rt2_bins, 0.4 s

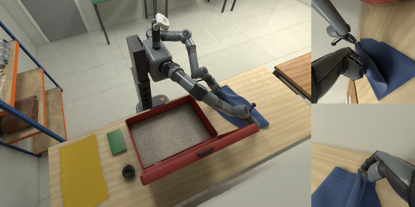R 536 -756 76, 57 3 -82, 4 -100 -1, 0, tips 16 53 118, 24 56 124, 6 58 124, -13 53 121. L 424 -382 119, 64 2 -76, -4 100 -1, 0, tips 18 -46 120, 25 -63 125, 6 -60 125, -13 -54 121. Base. Camera -292 -944 1172, 16 51 -85, 93 -36 -4

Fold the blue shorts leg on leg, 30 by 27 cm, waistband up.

0 128 128 128 128 128 128 255 128 128 128 128 128 128 128 128 128 128 128 128 128 128 128 128 128 128 255 128 128 128 128 128 128 128 128 128 128 128 128 109 128 128
